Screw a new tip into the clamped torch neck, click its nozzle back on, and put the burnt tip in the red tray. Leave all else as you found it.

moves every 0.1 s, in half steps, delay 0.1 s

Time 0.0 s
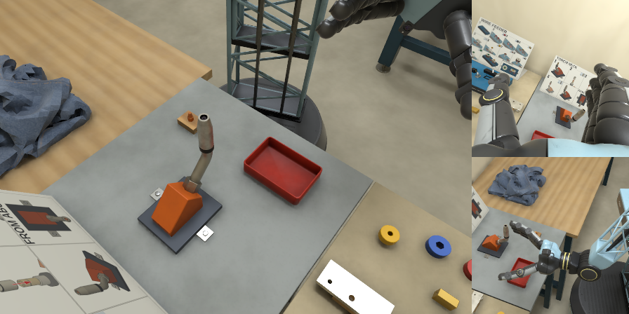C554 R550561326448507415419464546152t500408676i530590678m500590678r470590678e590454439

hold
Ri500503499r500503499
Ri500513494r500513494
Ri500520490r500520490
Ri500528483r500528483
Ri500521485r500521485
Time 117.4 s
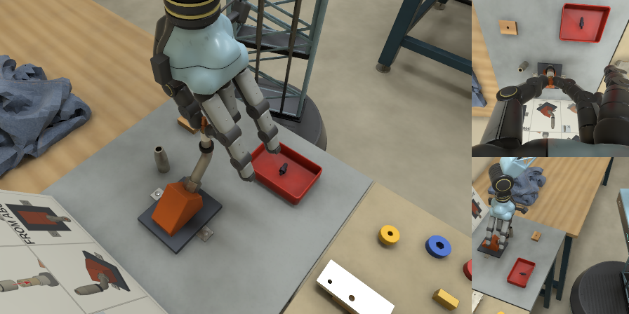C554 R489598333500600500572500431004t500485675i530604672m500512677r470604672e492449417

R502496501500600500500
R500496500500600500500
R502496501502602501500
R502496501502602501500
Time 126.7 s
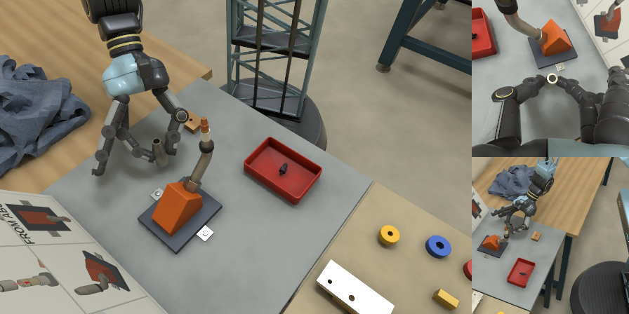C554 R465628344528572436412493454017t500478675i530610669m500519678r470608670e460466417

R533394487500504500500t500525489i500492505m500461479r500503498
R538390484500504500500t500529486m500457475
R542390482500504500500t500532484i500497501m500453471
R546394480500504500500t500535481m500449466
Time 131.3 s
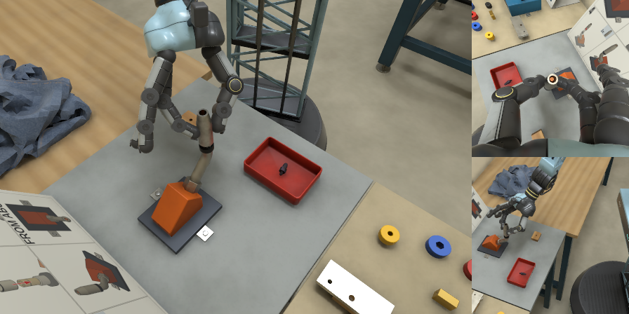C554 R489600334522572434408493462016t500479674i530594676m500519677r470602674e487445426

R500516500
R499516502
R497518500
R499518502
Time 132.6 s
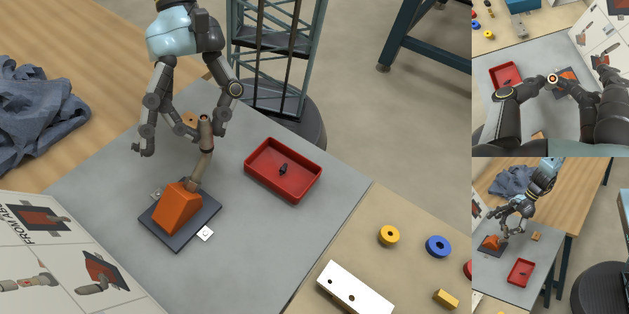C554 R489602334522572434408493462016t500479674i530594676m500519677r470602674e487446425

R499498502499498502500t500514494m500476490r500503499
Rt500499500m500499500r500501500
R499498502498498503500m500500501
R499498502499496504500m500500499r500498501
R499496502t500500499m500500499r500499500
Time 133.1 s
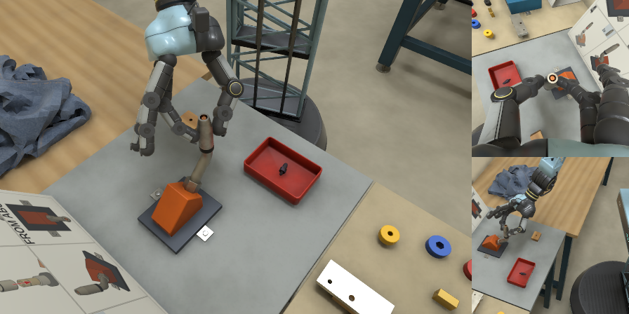C554 R489602334522571434408492461020t500477675i530594676m500520678r470603673e487446425

R494488511t500499500i500506497m500502499r500503499
R492474524t500494500i500510495m500507500r500508495
R487454543t500489501i500517491m500512500r500514491
R483442555t500487501i500516490m500512500r500515490
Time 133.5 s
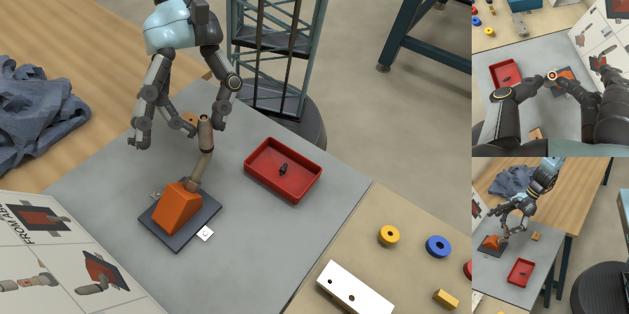C554 R488599336522572434409490460025t500475675i530599674m500523678r470605672e488444428

R481438561t500487501i500516489m500511500r500511491
R482442557t500487500i500513490m500510500r500506495
R484454543t500487500i500510493m500511500r500505496
R490470530t500491500
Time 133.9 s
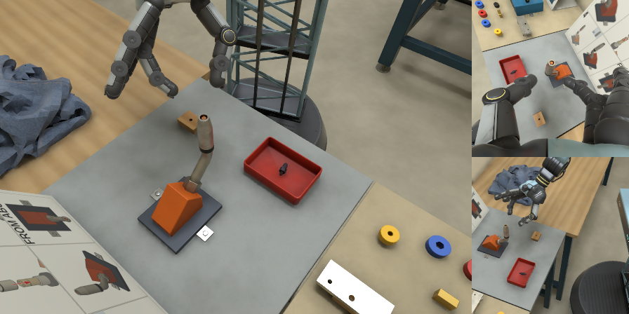C554 R484587348521572434409490460054t500460676i530619662m500537678r470616664e492435443

R495486514t500496500i500503498r500505496
R499496504r500505496
hold
hold
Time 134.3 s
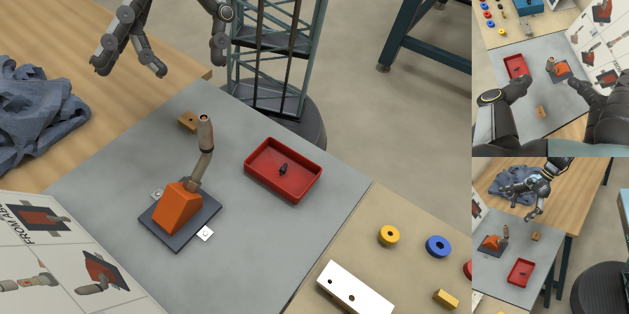C554 R483583352522572434409490460069t500453676i530625657m500545678r470621660e495432449

Ri500501499
hold
hold
hold
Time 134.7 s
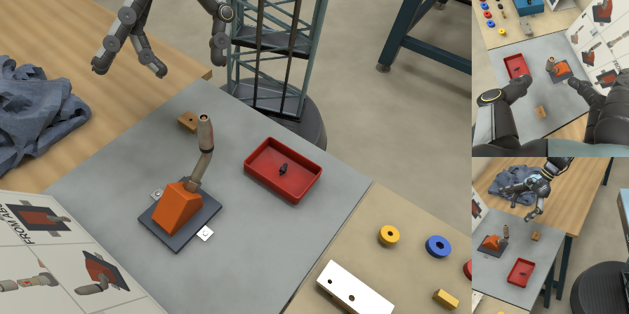C554 R483583352522572434409490460069t500453676i530623658m500545678r470624657e494432449

hold
hold
hold
hold
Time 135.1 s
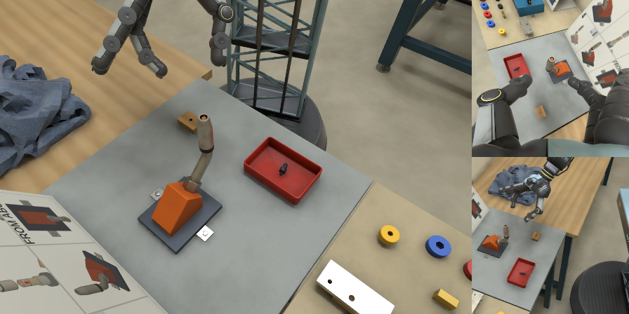C554 R483583352522572434409490460069t500453676i530623658m500545678r470624657e494432449

done
